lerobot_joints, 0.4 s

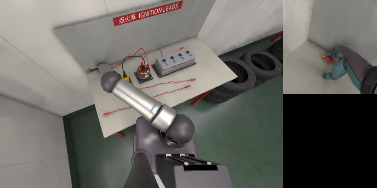R joints -54 85 -30 46 55 14 -9, 618 517 24, 0 17 -98, 91 41 8, 68, tips 15 5 124, 24 88 125, 7 88 125, -10 41 66, -22 39 59. Torso joints 823. Base. Camera 4 156 836, 43 -1 -90, -2 -100 0
{"j1.pos": -54.0, "j2.pos": 85.3, "j3.pos": -29.7, "j4.pos": 46.1, "j5.pos": 55.4, "j6.pos": 14.0, "j7.pos": -9.3, "grip.pos": 70, "thumb_x.pos": 15.2, "thumb_y.pos": 5.4, "thumb_z.pos": 124.3, "index_x.pos": 23.9, "index_y.pos": 88.1, "index_z.pos": 125.3, "middle_x.pos": 6.6, "middle_y.pos": 88.1, "middle_z.pos": 125.0, "ring_x.pos": -10.1, "ring_y.pos": 40.5, "ring_z.pos": 65.7, "little_x.pos": -21.6, "little_y.pos": 39.3, "little_z.pos": 59.5, "t1.pos": 822.7, "forward.pos": 0.0, "left.pos": 0.0, "turn_left.pos": 0.0}

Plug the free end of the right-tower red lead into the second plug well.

{"j1.pos": -53.8, "j2.pos": 86.5, "j3.pos": -29.7, "j4.pos": 45.0, "j5.pos": 55.3, "j6.pos": 13.8, "j7.pos": -8.9, "grip.pos": 71, "thumb_x.pos": 15.3, "thumb_y.pos": 5.4, "thumb_z.pos": 124.3, "index_x.pos": 23.9, "index_y.pos": 88.0, "index_z.pos": 125.4, "middle_x.pos": 6.6, "middle_y.pos": 88.3, "middle_z.pos": 125.0, "ring_x.pos": -10.1, "ring_y.pos": 40.7, "ring_z.pos": 65.6, "little_x.pos": -21.4, "little_y.pos": 39.3, "little_z.pos": 59.6, "t1.pos": 822.7, "forward.pos": -0.1, "left.pos": 0.0, "turn_left.pos": 0.0}
